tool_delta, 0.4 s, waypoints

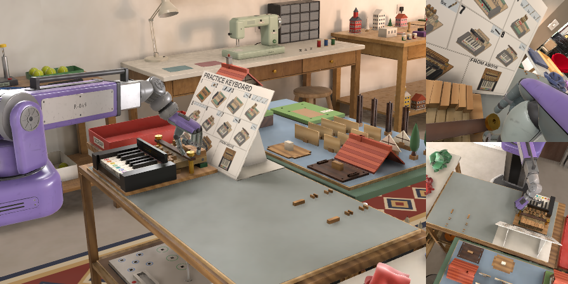R -92 616 1783, -1 100 -1, 99 1 -10, 16, tips 15 23 122, 15 72 123, 6 36 86, -8 32 78, -18 32 70. Base. Camera 714, -1 31 95, 100 4 0

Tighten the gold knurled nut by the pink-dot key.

R500499499499501399499t500501500i501499500m500500500r500500500l501500499 B500500500
